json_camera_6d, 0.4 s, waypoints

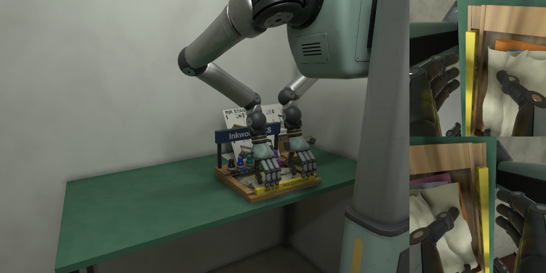R 390 145 1054, 15 99 -1, 39 -7 -92, 56, tips 0 -38 145, 23 36 147, 0 36 147, -23 35 147. L 233 170 987, 15 99 0, -38 6 92, 56, tips 0 38 145, 23 -36 146, 0 -36 147, -23 -36 147. Base. Camera 490, -3 -96 -26
{"right": {"position": [0.390, 0.145, 1.054], "rotation": [0.907, -0.136, 0.399, 0.393, -0.069, -0.917], "gripper": 0.056, "thumb": [0.000, -0.038, 0.145], "index": [0.023, 0.036, 0.147], "middle": [0.000, 0.036, 0.147], "ring": [-0.023, 0.035, 0.147]}, "left": {"position": [0.233, 0.170, 0.987], "rotation": [-0.911, 0.141, -0.387, -0.381, 0.064, 0.922], "gripper": 0.056, "thumb": [0.000, 0.038, 0.145], "index": [0.023, -0.036, 0.146], "middle": [0.000, -0.036, 0.147], "ring": [-0.023, -0.036, 0.147]}, "base": [0.000, 0.000, 0.000]}

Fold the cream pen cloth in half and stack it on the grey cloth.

{"right": {"position": [0.388, 0.125, 1.051], "rotation": [0.907, -0.135, 0.399, 0.395, -0.054, -0.917], "gripper": 0.056, "thumb": [0.000, -0.038, 0.145], "index": [0.023, 0.036, 0.146], "middle": [0.000, 0.036, 0.146], "ring": [-0.023, 0.036, 0.146]}, "left": {"position": [0.232, 0.150, 0.984], "rotation": [-0.912, 0.136, -0.388, -0.386, 0.039, 0.922], "gripper": 0.056, "thumb": [0.000, 0.038, 0.145], "index": [0.023, -0.036, 0.147], "middle": [0.000, -0.036, 0.147], "ring": [-0.023, -0.036, 0.147]}, "base": [0.000, 0.000, 0.000]}
